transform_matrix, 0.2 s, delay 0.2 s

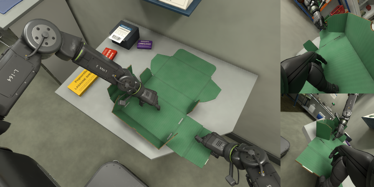R 486 -232 28, 2 13 -99, 11 99 13, 35, tips 13 5 92, 13 69 92, 5 36 62, -8 34 56, -18 33 50. L 503 41 14, 1 1 -100, -35 94 0, 44, tips 12 -1 104, 12 -79 105, 5 -37 63, -8 -34 55, -18 -33 50. Base. Camera 267 -164 751, 32 34 -89, 61 -79 -8
right matrix: -0.993 0.115 0.022 0.486 0.117 0.985 0.126 -0.232 -0.007 0.128 -0.992 0.028; gripper: 0.035; thumb: 0.013 0.005 0.092; index: 0.013 0.069 0.092; middle: 0.005 0.036 0.062; ring: -0.008 0.034 0.056; little: -0.018 0.033 0.050
left matrix: -0.936 -0.353 0.006 0.503 -0.353 0.936 0.005 0.041 -0.007 0.003 -1.000 0.014; gripper: 0.044; thumb: 0.012 -0.001 0.104; index: 0.012 -0.079 0.105; middle: 0.005 -0.037 0.063; ring: -0.008 -0.034 0.055; little: -0.018 -0.033 0.050
base: 0.000 0.000 0.000

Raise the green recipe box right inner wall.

right matrix: -0.993 0.113 0.037 0.488 0.119 0.950 0.290 -0.195 -0.002 0.292 -0.956 0.072; gripper: 0.025; thumb: 0.013 0.015 0.089; index: 0.012 0.069 0.092; ring: -0.009 0.034 0.056; little: -0.017 0.033 0.050
left matrix: -0.937 -0.348 0.001 0.502 -0.348 0.937 0.000 0.043 -0.001 0.000 -1.000 0.000; gripper: 0.046; thumb: 0.012 -0.004 0.105; index: 0.013 -0.086 0.103; ring: -0.009 -0.034 0.055; little: -0.018 -0.033 0.051
base: 0.000 0.000 0.001
